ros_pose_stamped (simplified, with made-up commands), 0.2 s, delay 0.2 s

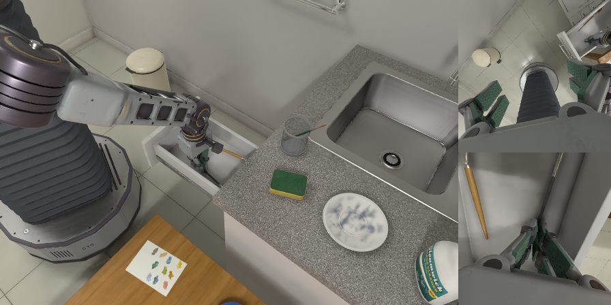R 479 -469 681, 0 0 -100, -96 -28 0, 4. L 501 -83 1150, 0 0 -100, 0 -100 0, 112. Camera 302 -1010 1500, 27 53 -81, 88 -47 -1
right_pose: {position: {x: 0.4790, y: -0.4695, z: 0.6807}, orientation: {x: -0.801, y: 0.599, z: -0.002, w: 0.001}}
right_gripper: {position: 0.0036}
left_pose: {position: {x: 0.5011, y: -0.0834, z: 1.1502}, orientation: {x: -1.000, y: -0.001, z: 0.001, w: 0.001}}
left_gripper: {position: 0.1120}

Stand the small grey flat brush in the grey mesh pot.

right_pose: {position: {x: 0.4803, y: -0.4606, z: 0.6795}, orientation: {x: -0.832, y: 0.554, z: 0.000, w: 0.001}}
right_gripper: {position: 0.0276}
left_pose: {position: {x: 0.5012, y: -0.0834, z: 1.1502}, orientation: {x: -1.000, y: -0.001, z: 0.000, w: 0.000}}
